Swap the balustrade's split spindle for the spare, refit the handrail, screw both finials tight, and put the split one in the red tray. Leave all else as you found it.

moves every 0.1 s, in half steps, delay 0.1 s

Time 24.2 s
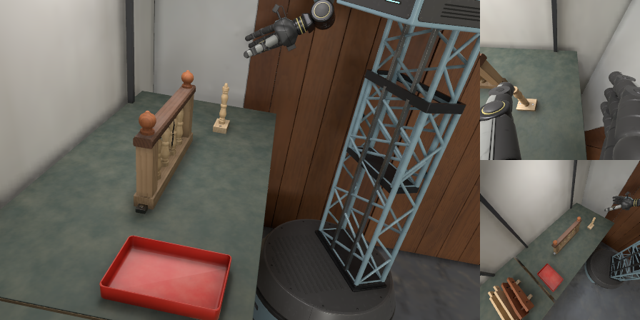C529 R522573592417555508511502599152t500408676i530590678m500590678r470590678e578430634

hold
R493498498499502498500t500503500i500497500m500497500r500497500
R482496494496502495500t500507500i500493500m500493500r500493500
R465494490492504491500t500510500i500490500m500490500r500490500
R447492487487508485500t500510499i500490499m500490499r500490499
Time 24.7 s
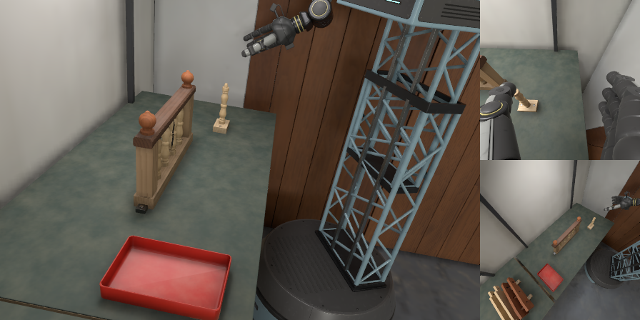C529 R519573591418557508512504599148t500413677i530584679m500584679r470584679e576429633

R429490484483512480500t500509499i500490499m500490499r500490499
R415486479481516477500t500507500i500490500m500490500r500490500
R407484473480518475500t500507500i500490500m500490500r500490500
R406482469480518473500t500507500i500489500m500489500r500489500
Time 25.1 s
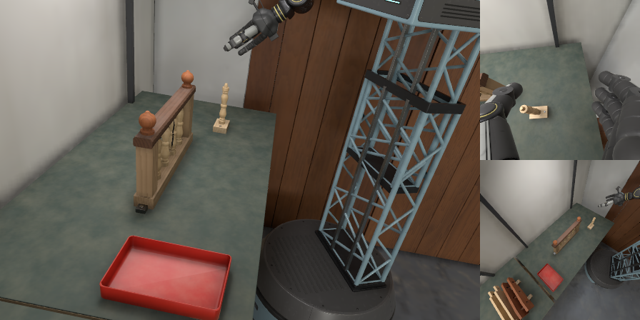C529 R503571587429570507524515596124t500423676i530571678m500571678r470571678e564416622

R411482462480520473500t500507500i500489500m500489500r500489500
R416484455483522473500t500508499i500489500m500489500r500489500
R431486451484520474500t500508499i500495500m500495500r500495500
R445486449486518477500t500509499i500495500m500495500r500495500
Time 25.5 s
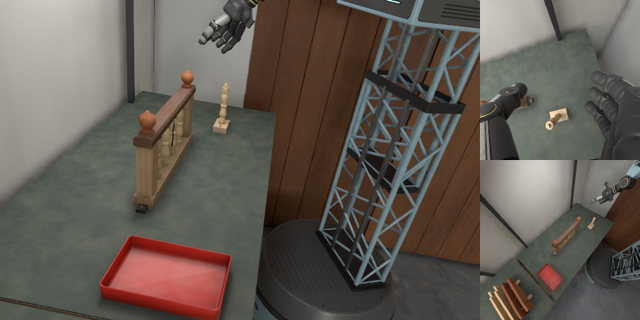C529 R483568577447585505544523587101t500433676i530557678m500557678r470557678e546399597

R456486451489516478500t500509500
R465488451491516479500t500501500i500497500m500497500r500497500
R475492451493514482500t500512501i500491500m500491500r500491500
R481492456494512487500t500501500i500499500m500499500r500499500
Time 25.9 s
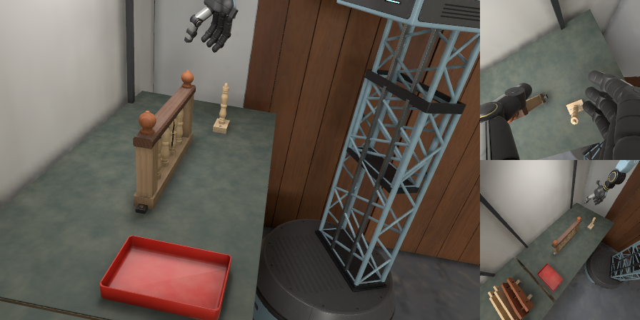C529 R476566566460592504557522579089t500440676i530553678m500553678r470553678e535392577

R483492457494512487500t500504500
R484494456496512485500
R490496454497510487500
R494494455495510488500
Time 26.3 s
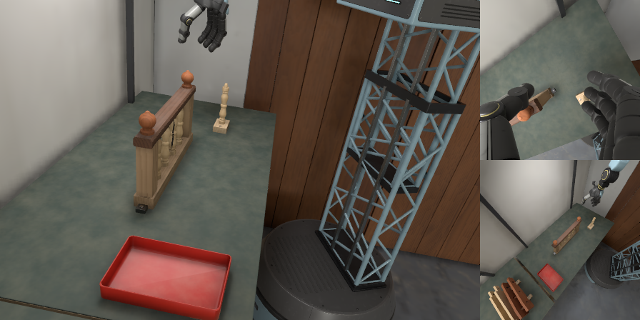C529 R473564556470595503566519573087t500443676i530553678m500553678r470553678e529389558

R497494459495510488500
R494494458498510488500
R493496454498508488500
R496494454498510488500
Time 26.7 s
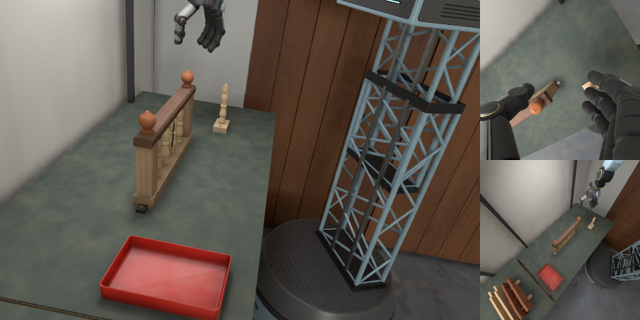C529 R472563548477597502572516567086t500444676i530554678m500554678r470554678e526387544

R498494457497510490500e490500412
R497494456497510490500e493502425
R498496450498510488500e493504423
R496496439498512486500e495508416
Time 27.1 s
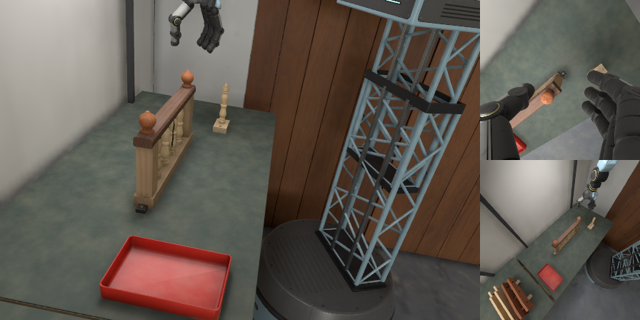C529 R471562537486599501579511560086t500444676i530554678m500554678r470554678e523387521

R495494431499514483500e496510420
R496508436499514483500e489518434
R496530446498512486500e475534448
R496544461498510491500e471540465
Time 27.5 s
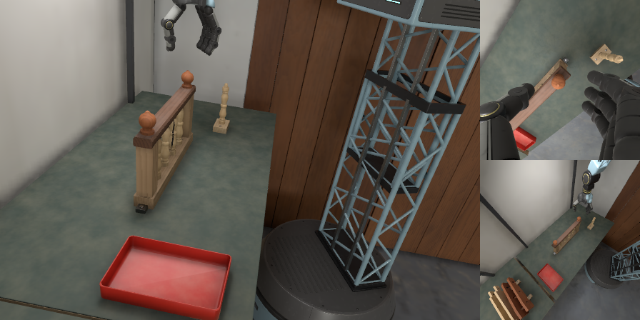C529 R471563524497600501585502553086t500444676i530554678m500554678r470554678e522389509

R499540480e474532488
R501526494
R501510502500500500500
hold
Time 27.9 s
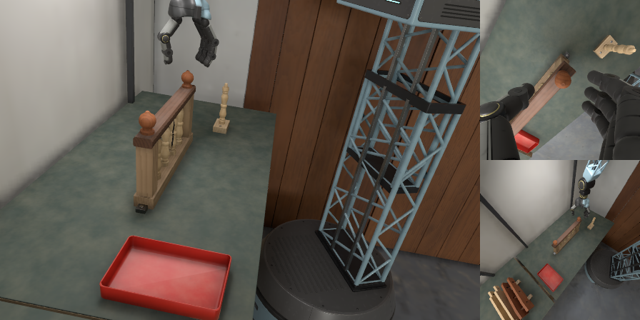C529 R471570520500600500587500550086t500444676i530554678m500554678r470554678e516396504

hold
R502512499t500502500i500498500m500498500r500498500
R504528499t500505500i500495500m500495500r500495500
R506546501t500508500i500491500m500491500r500491500
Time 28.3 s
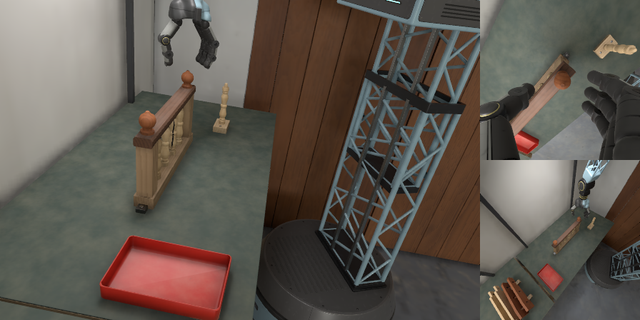C529 R471572520500600500587500550085t500444676i530553678m500553678r470553678e516397504

R507554502t500510500i500489500m500489500r500489500
R507546502t500512500i500489500m500489500r500489500
R503532500t500512500i500489500m500489500r500489500
R502516499498500501500t500505500i500495500m500495500r500495500
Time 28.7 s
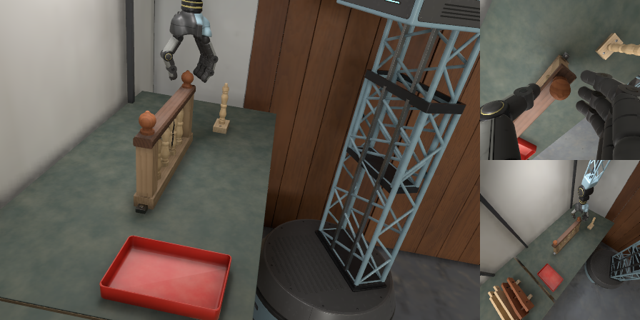C529 R472583520500600500587500550058t500457676i530539678m500539678r470539678e509405507

Rt500505500i500496500m500496500r500496500
R501500502t500503499
Rt500510498i500495499m500495499r500495499
Rt500503500i500498500m500498500r500498500
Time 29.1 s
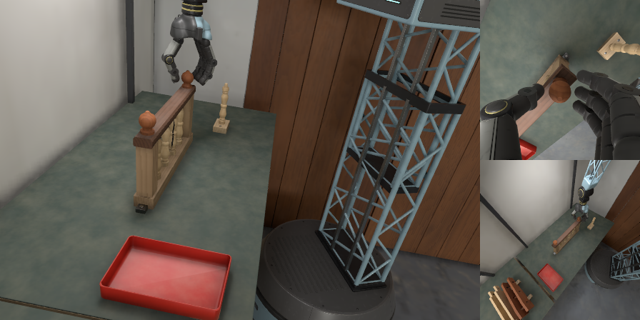C529 R472584520500600500587500550051t500461676i530536678m500536678r470536678e509406508

Rt500504500i500495500m500495500r500495500
Rt500505501i500493501m500493501r500493501
Rt500509500i500490500m500490500r500490500
Rt500511500i500489500m500489500r500489500
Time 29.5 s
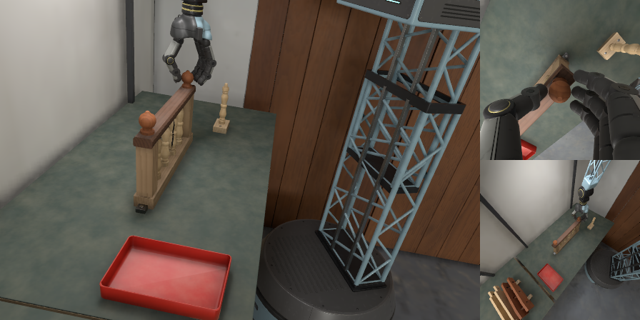C529 R472584520500600500587500550038t500468676i530529678m500529678r470529678e509406508

Ri500493500m500499500r500493500
Rt500510496i500497498m500493497r500497498
Rt500521491i500493496m500486495r500493496
Rt500529486i500489495m500481493r500489495
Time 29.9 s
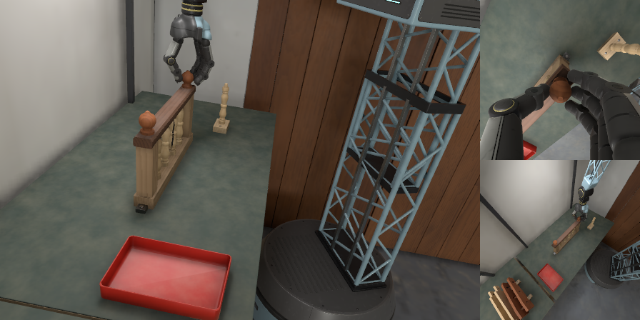C529 R472584520500600500587500550032t500473675i530519676m500528678r470519676e509406508

Rt500527488
Rt500528488i500493498m500477493r500493498
Ri500496499m500476493r500496499
R507498502500500500500m500475493
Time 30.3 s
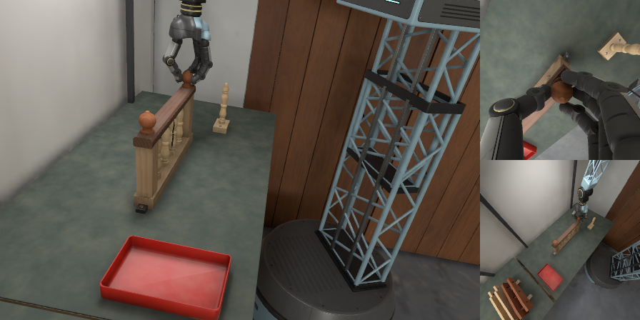C529 R472584520500600500587500550031t500475675i530509673m500529678r470509673e509406507

hold
R507498502500498500500
R505498503500490500500
R505498503498480501500
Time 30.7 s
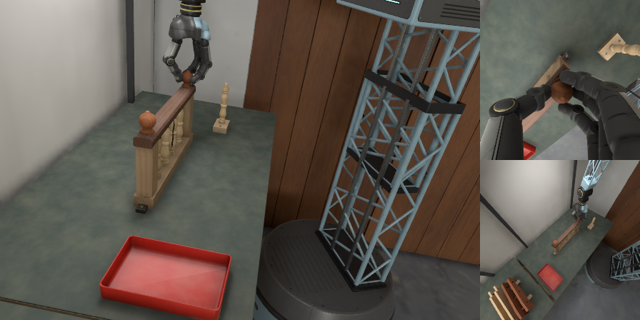C529 R472584520501600500585499553030t500475675i530508672m500529679r470508672e509406507

R505498503498466501500
R505498503498452501500
R505498503500428500500
R505498503500406500500
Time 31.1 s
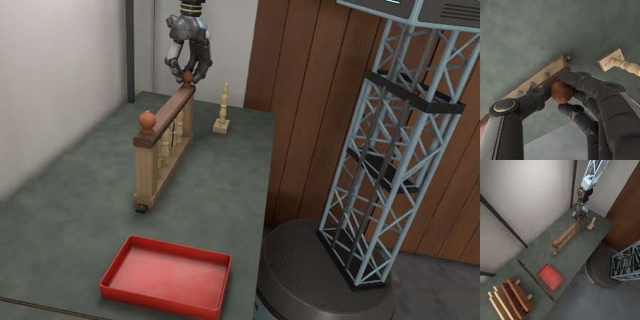C529 R472584520501600500560499580030t500476675i530508672m500529679r470508672e508406511

R505498503498398501500
R504498505498396501500e500496560
R502498506498394501500
R501498504498394501500t500524490i500500501m500476493r500500501
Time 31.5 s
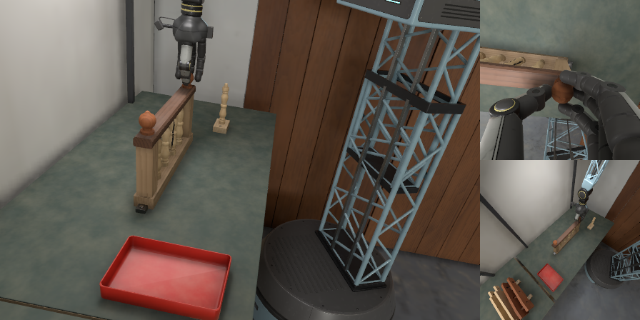C529 R473584520500600501486499599030t500476675i530508672m500530679r470508672e508405520

R498498504497396500500t500520492i500502501m500478494r500502501
R498498504497396500500t500518494i500503502m500480495r500503502
R497498503497396500500t500515495i500504502m500481495r500504502
R496500501498394501500t500514496i500504502m500482496r500504502
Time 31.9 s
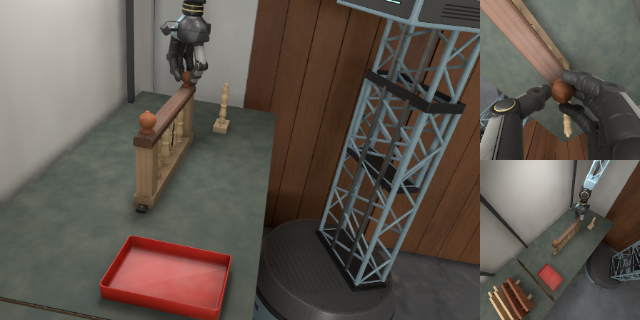C529 R473584520500600500420500560031t500475675i530511674m500530679r470511674e508405529

R496500498498394501500t500512496i500503501m500483496r500503501
R496500498500396500500t500511496i500503501m500484496r500503501
R496500498499396498500t500509497i500503501m500485496r500503501e501512561
R497500497499394498500m500484496
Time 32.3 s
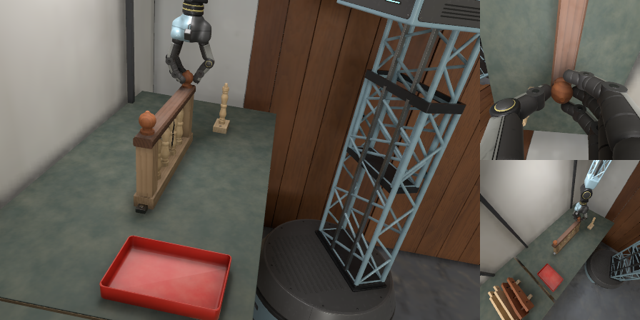C529 R473584521500600501400500495031t500475675i530514676m500529679r470514676e508406535

R497500497498394501500e502516566
R498500494498394501500
R498500494498396501500
R499502496500400500500t500512497m500485496
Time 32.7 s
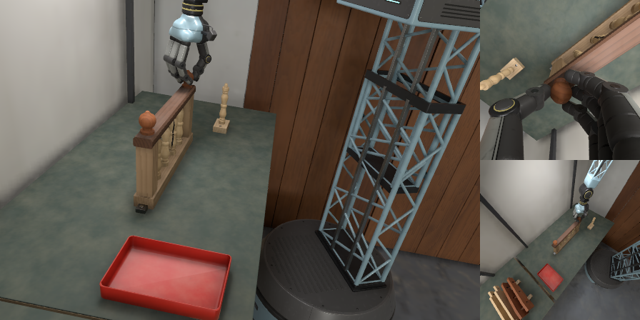C529 R472584521500600500441500420031t500473676i530515676m500528679r470515676e509410552

R501502494500402500500t500513496
R499502493498402501500e505526559
R501502494498404501500
R502502493500408500500
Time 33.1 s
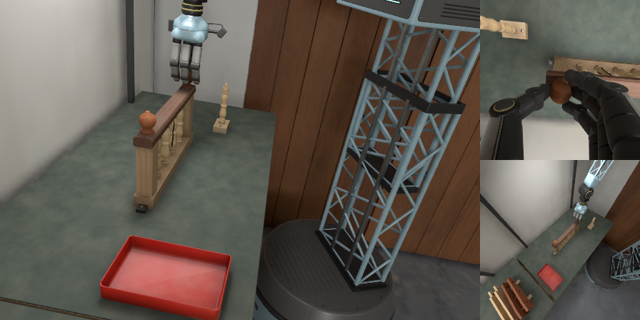C529 R472583521500600500509500400031t500473676i530515676m500527679r470515676e510414563

R502502493500410500500
R502502493499410498500e506528547
R502502493497412500500
R503502495498414501500
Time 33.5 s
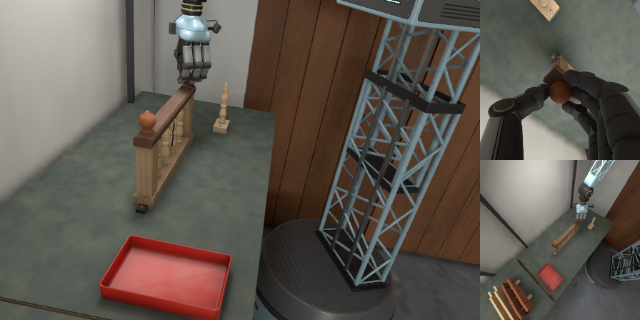C529 R472583521500600500563500422031t500472676i530515676m500527679r470515676e511418569

R503502495500414500500e504522533
R503502495500430500500t500507498m500493498
R503502495497456500500t500501500m500500501
R505502493499478498500t500499500m500501500
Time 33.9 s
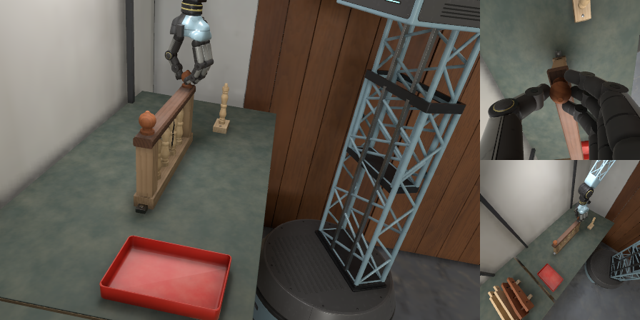C529 R472583521500600500595500469032t500472676i530515676m500527679r470515676e512422577

R503502495500492500500i500501500r500501500
Rt500500499i500502500m500501499r500502500
Ri500503500m500502500r500503500
Rt500497499i500506500m500505500r500506500
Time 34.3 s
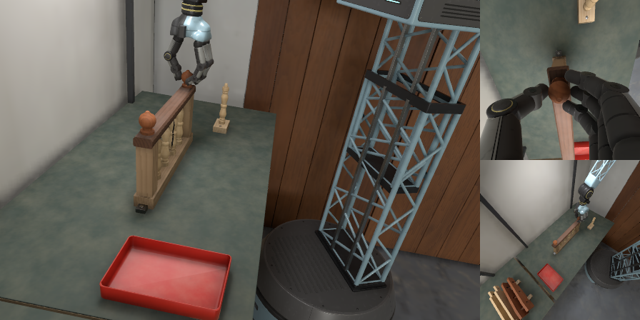C529 R472584521500600500596500473036t500469676i530517676m500528679r470517676e512422577

Rt500493499i500514501m500507499r500514501
Rt500492500i500514502m500505500r500514502
Rt500495500m500502499
R500500500500506500500t500499500i500505501r500505501
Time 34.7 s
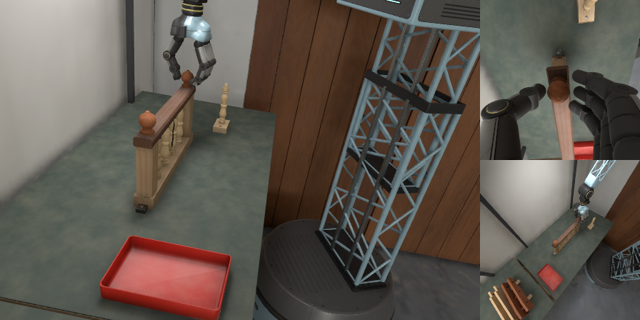C529 R473584520500600500596500473048t500463676i530530678m500534679r470530678e512422577

R500500500500528500500t500502500
R499500498500552500500e498492488
R500498500500570500500i500501500r500501500
R501500502499580498500
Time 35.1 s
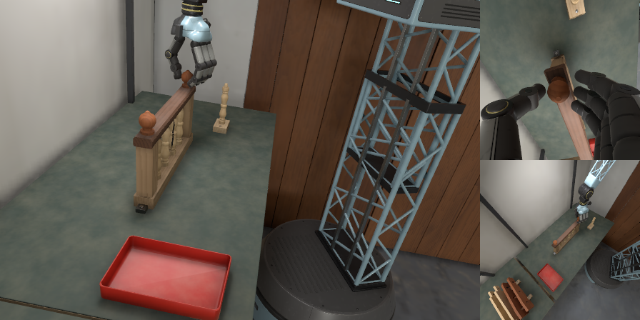C529 R472584520500600500581500441047t500463676i530533678m500534678r470533678e512420574

R500500500499584498500
R500500500502584499500e493484467
R500498500502584499500
R502500499500586500500
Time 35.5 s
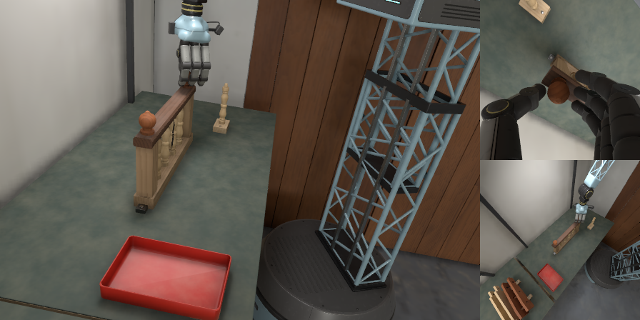C529 R472584520500600500537500407047t500464676i530533678m500534678r470533678e511417568

R500500500500588500500
R500500500500590500500
R500498500499592498500e497482459
R500498500499594498500
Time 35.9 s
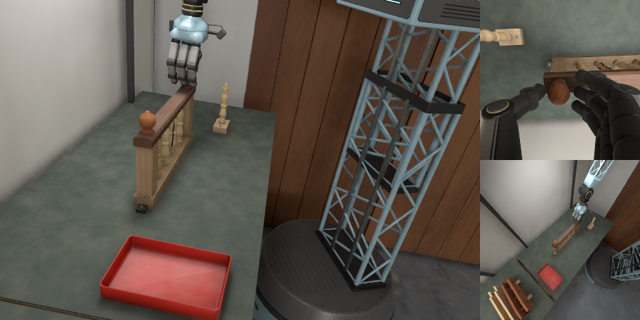C529 R472584520500600500470500405047t500464676i530533678m500534678r470533678e510412558

R500500500500596500500e495484450
R500500500502600499500
R500500500502604499500
R500500500500606500500
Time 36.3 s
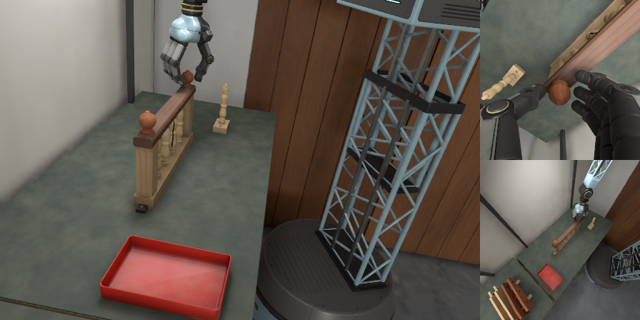C529 R472584520500600500413500451047t500464676i530533678m500534678r470533678e509409548

R502500499500606500500
R500498500500604500500
R500498500500604500500
R500500500500606500500
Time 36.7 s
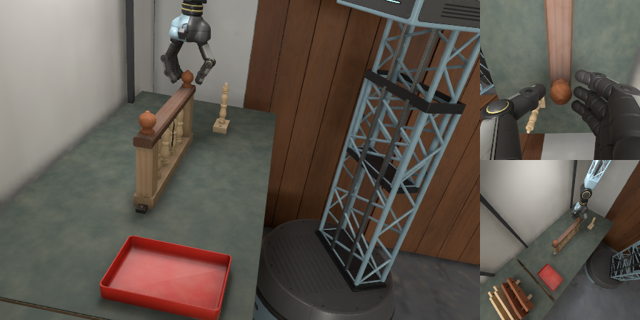C529 R472584520500600500404500529047t500464676i530533678m500534678r470533678e508406535

R500500500500606500500e499498462
R500500500500604500500
R501500502500604500500
R500500500500604500500
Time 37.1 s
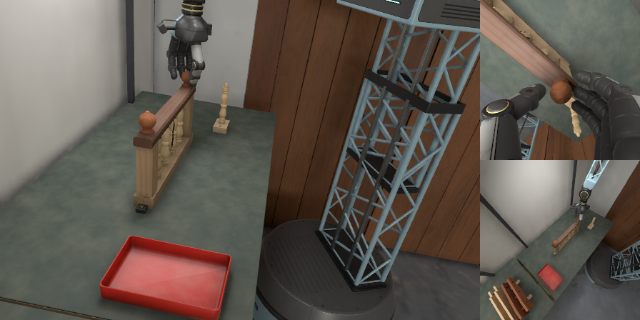C529 R472584520500600500465500594047t500464676i530533678m500534678r470533678e508405524

R500500500500606500500
R500500500500606500500
R500500500500604500500
R500500500500604500500e501502463
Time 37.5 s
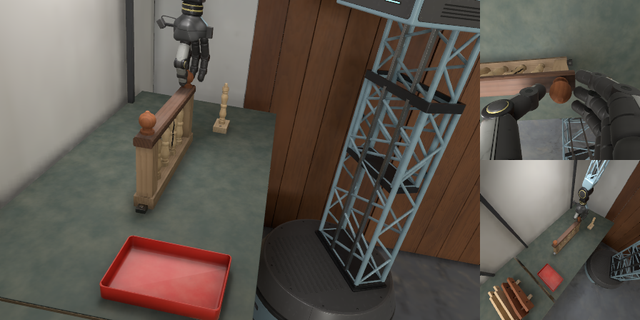C529 R472584520500600499544501590047t500464676i530533678m500534678r470533678e508405515

R500500500500606500500
R501498502500584500500t500503500i500497500m500497500r500497500
R498498501500540500500t500506500i500493500m500494500r500493500
R498498501500504500500t500509500i500490500m500491500r500490500
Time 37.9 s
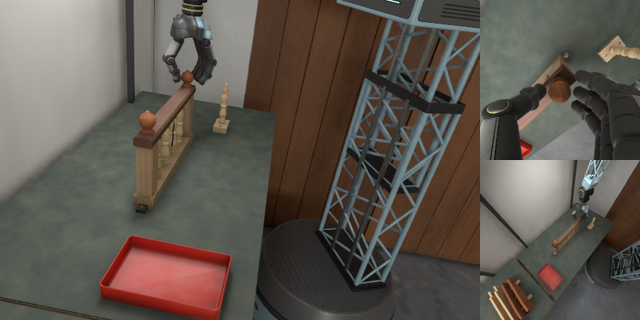C529 R472583520500600500586501550042t500466676i530531678m500531678r470531678e509405509

R498500501500486500500t500510500i500495500m500490500r500495500
R500500500500476500500t500505500i500495500m500501500r500495500
R500500500502466499500t500504499i500498499m500498499r500498499
R500500500502448499500t500515495i500493498m500490497r500493498
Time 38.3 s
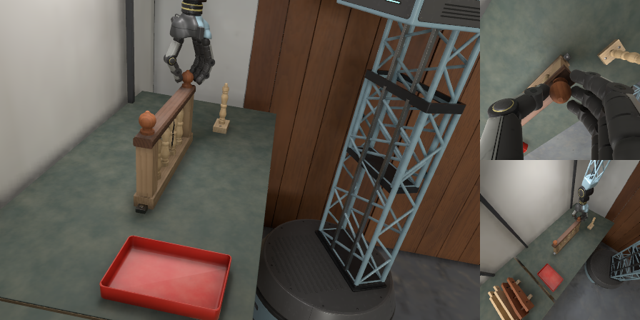C529 R472583521500600500577500564034t500471676i530524678m500529678r470524678e509405510

R502500499500422500500t500525489i500488496m500484495r500488496
R503500500500404500500t500528487i500487495m500482494r500487495
R503498503500396500500t500528488i500489497m500479494r500489497
R503498503500394500500t500526489e501498554
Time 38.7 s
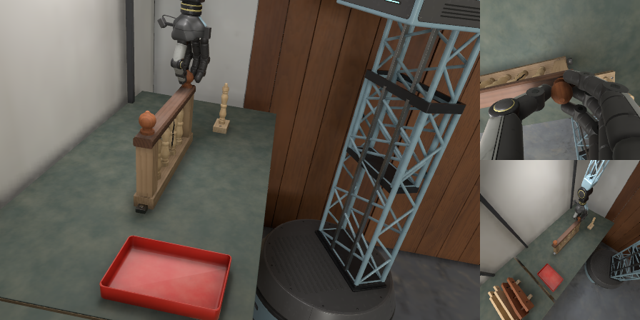C529 R472584520500600500530500596030t500476674i530512674m500529678r470512674e508405514

R502498506498396501500t500523490i500498500r500498500
R501498507497396500500t500520492i500502501m500481495r500502501
R499498506499396498500t500517494i500504502m500483496r500504502
R498498504498396501500t500515495i500504502m500484497r500504502
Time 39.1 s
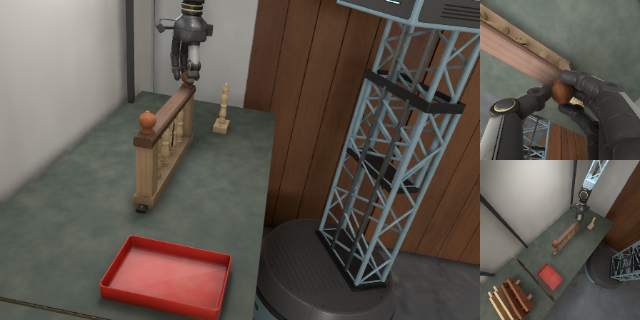C529 R473584520501600501444500583031t500476675i530510674m500530678r470510674e508405525

R497500505498394501500t500513495i500504501m500483496r500504501
R495500504497394500500t500512496i500503501
R497500503499396498500t500512496i500503501m500485496r500503501
R496500501500396500500t500512496
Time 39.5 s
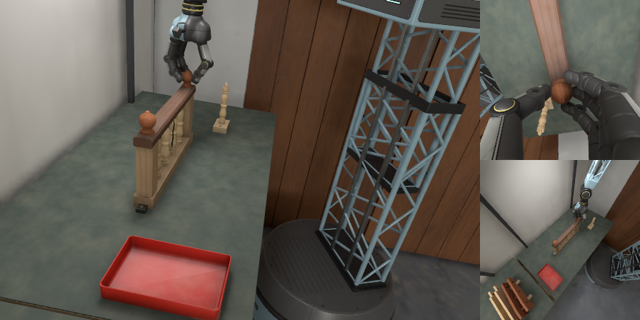C529 R473583521500600500402500518031t500474675i530514675m500529678r470514675e509406535

R496500501498396501500
R497500500498396501500e502516568
R496500498500394500500
R496500498500396500500
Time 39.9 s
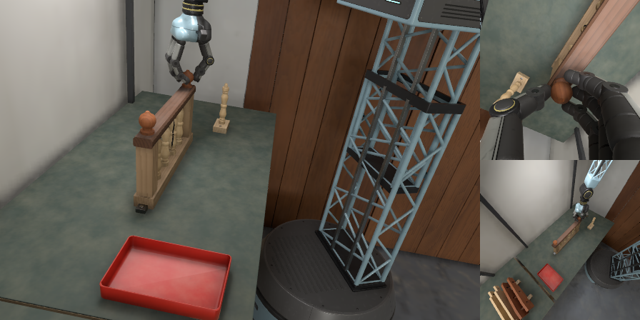C529 R473583521500600500413500451031t500474675i530515676m500529678r470515676e509407544

R496500495500398500500
R496500495498400501500
R498502494498404501500e506526560
R499502496500408500500t500515495i500499499r500499499
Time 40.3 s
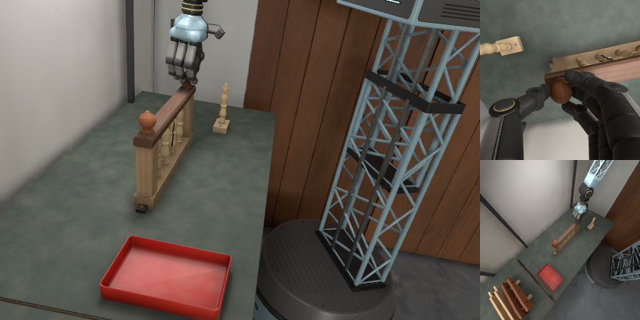C529 R472583521500600500480500402031t500474676i530515676m500528678r470515676e510413560

R499500496500410500500
R501502494500412500500
R501502494500412500500m500486496
R502500493500412500500t500516494m500485496e505526543
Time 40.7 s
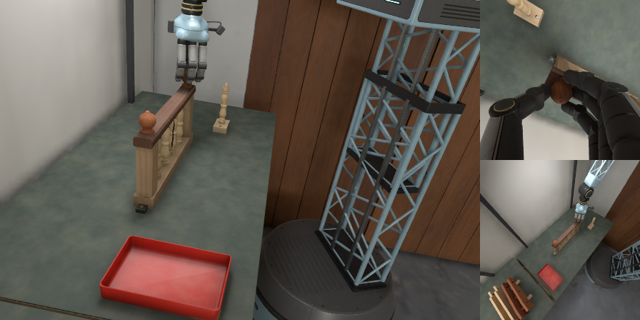C529 R472583521500600500538500407031t500474676i530514675m500528678r470514675e511416567

R502502493498414501500t500517494r500499500
R503502495497416500500i500499500
R503502495500416500500t500515495m500486496
R503502495500434500500t500507498i500499500m500494499
